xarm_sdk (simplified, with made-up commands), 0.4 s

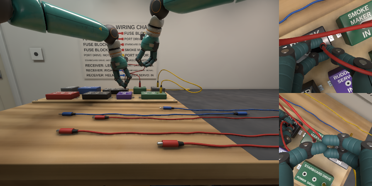R 700 -26 158, 54 19 -82, 54 -83 16, 0, tips 0 -6 129, 12 3 130, -12 3 131. L 695 80 61, 27 -20 -94, -48 -88 5, 0, tips 0 5 143, 12 -13 146, -12 1 143. Base. Head 0 13. Camera 190 0 125, 98 0 -22, 0 -100 0
right.set_servo_cartesian([700.2, -26.5, 157.5, 169.0, -33.4, 39.2])
right.set_gripper_position(0)
right.move_thumb(0.0, -6.4, 129.3)
right.move_index(11.5, 3.0, 130.2)
right.move_middle(-11.5, 3.5, 130.6)
left.set_servo_cartesian([695.0, 79.5, 60.9, 177.1, -19.4, -27.6])
left.set_gripper_position(0)
left.move_thumb(0.0, 5.2, 142.6)
left.move_index(11.5, -12.6, 146.5)
left.move_middle(-11.5, 0.7, 142.9)
base.move(0.0, 0.0, 0.0)
head.move(0.0, 12.5)

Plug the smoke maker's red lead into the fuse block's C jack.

right.set_servo_cartesian([701.1, -26.4, 157.0, 169.0, -33.4, 39.1])
right.move_thumb(0.0, -2.7, 126.5)
right.move_index(11.5, 0.8, 128.9)
right.move_middle(-11.5, 0.4, 128.9)
left.set_servo_cartesian([694.2, 77.8, 51.7, 176.9, -18.7, -27.5])
left.move_thumb(0.0, -13.8, 131.0)
left.move_index(11.5, 9.2, 136.5)
left.move_middle(-11.5, 11.1, 137.1)
